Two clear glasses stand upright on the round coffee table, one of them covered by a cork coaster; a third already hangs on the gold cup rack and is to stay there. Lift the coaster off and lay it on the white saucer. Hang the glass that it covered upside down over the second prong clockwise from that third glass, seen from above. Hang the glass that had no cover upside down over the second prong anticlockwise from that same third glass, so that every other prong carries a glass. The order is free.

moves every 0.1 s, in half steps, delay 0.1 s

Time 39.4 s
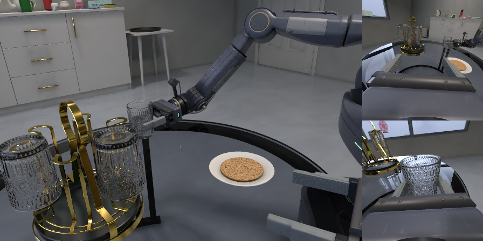C523 R461587453419511442442500581073e561523487 L531566333417507556556503583110e583484289

R500494500
R503486501
R502464499
R499446498501500504500
R500432494510498509500
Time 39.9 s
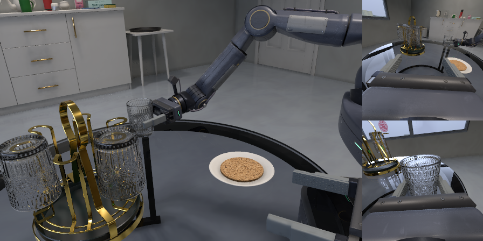C523 R461583453419511442442499581073e562517488 L531566333417507556556503583110e583484289

R497424488520496518500e506444489
R496422478531494529500
R494432470541492537500
R493440466548492543500
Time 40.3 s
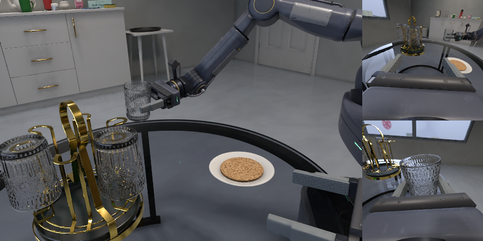C523 R460566448420508441441469575073e563506485 L531566333417507556556503583110e583484290

R490444465550492545500
R491444461553492546500
R491448461551492546500
R491452456552494548500e496480467
